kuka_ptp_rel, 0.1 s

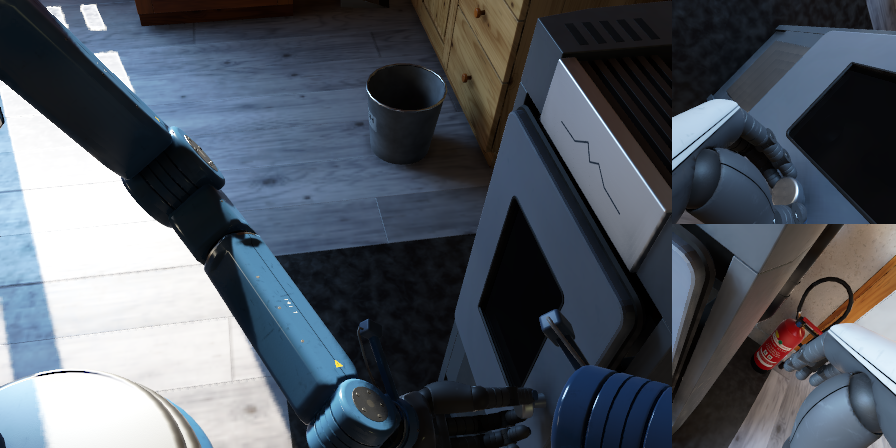R joints 52 52 -59 105 -140 70 -130, 780 -294 790, 0 0 -100, 100 0 0, 136, tips 21 -15 175, 30 148 177, 6 149 178, -18 150 173, -40 147 146. L joints 30 2 -70 77 -26 -77 -114, 755 -94 619, 100 -1 0, 0 -27 96, 29, tips 22 -41 176, 30 -90 178, 6 -91 178, -18 -84 173, -39 -87 155. Torso joints 298. Camera 432 -455 1431, 12 66 -74, 99 -16 2

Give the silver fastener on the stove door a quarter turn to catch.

L: PTP_REL {A1 0.19, A2 -0.40, A3 0.11, A4 -0.73, A5 -0.11, A6 -0.15, A7 0.19}
L: GRIP(13.7)
